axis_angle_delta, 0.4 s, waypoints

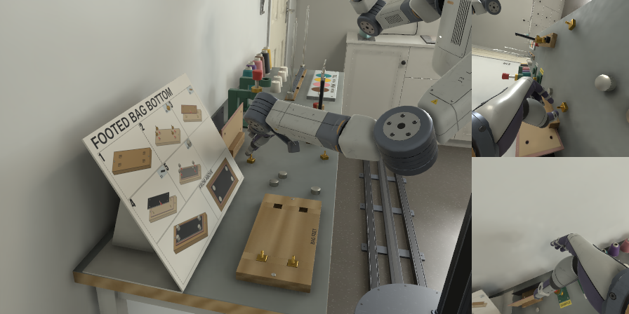R 544 -362 459, 49 66 -57, 75 -65 -11, 96, tips 15 -12 123, 21 106 124, 4 106 125, -13 107 122, -28 104 102. L 587 -10 40, 45 -34 -83, 50 86 -9, 8, tips 15 -30 125, 15 -63 126, 6 -43 74, -10 -40 66, -21 -39 59. Base. Camera 576 1036 515, 5 -90 -43, -100 -6 2

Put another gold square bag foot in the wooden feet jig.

right position: 0.0 0.0 0.0; rotation: 0.05 -0.15 0.99 0.1
left position: 0.1 0.0 -1.6; rotation: 0.01 0.01 1.00 3.9; gripper: 0.8; thumb: 0.0 0.0 0.0; index: 0.0 0.0 0.0; middle: 0.0 0.0 0.0; ring: 0.0 0.0 -0.1; little: 0.0 0.0 0.0
